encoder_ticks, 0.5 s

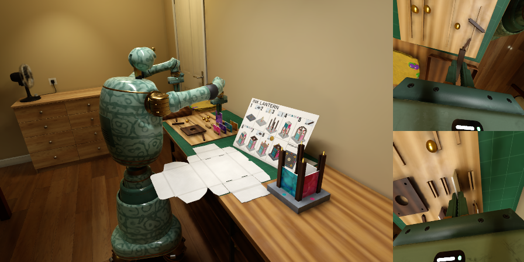R joints 103 8 -97 53 128 -104 0, 626 -73 101, 0 0 -100, 98 -22 0, 2. L joints 112 51 -84 101 147 -123 -5, 494 242 221, -2 -9 -100, -98 19 1, 11. Torso joints 260. Base. Camera -470 -1303 660, 54 75 -39, 79 -61 -6
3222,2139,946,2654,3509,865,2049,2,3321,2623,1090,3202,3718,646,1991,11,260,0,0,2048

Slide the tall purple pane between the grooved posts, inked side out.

3340,2146,930,2706,3631,791,2322,0,3321,2623,1090,3202,3718,645,1991,0,260,0,0,2048
